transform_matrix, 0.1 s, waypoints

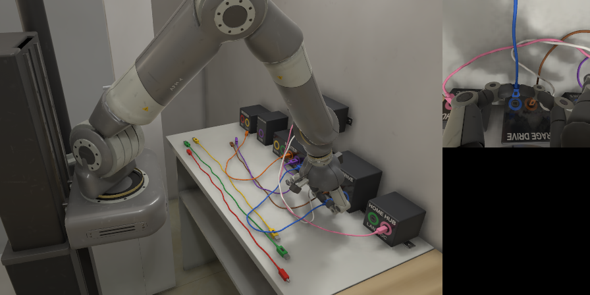R 610 -1 44, 31 12 -94, -23 97 5, 8, tips 0 -17 157, 30 127 155, 0 14 159, -30 126 155. Camera 123 -699 648, 22 85 -47, 97 -25 0
matrix: -0.921 -0.232 0.313 0.610 -0.204 0.972 0.120 -0.001 -0.332 0.047 -0.942 0.044; gripper: 0.008; thumb: 0.000 -0.017 0.157; index: 0.030 0.127 0.155; middle: 0.000 0.014 0.159; ring: -0.030 0.126 0.155

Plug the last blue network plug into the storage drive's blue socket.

matrix: -0.921 -0.228 0.317 0.612 -0.200 0.972 0.121 0.001 -0.336 0.048 -0.941 0.042; gripper: 0.000; thumb: 0.000 0.001 0.146; index: 0.030 0.126 0.155; middle: 0.000 -0.013 0.140
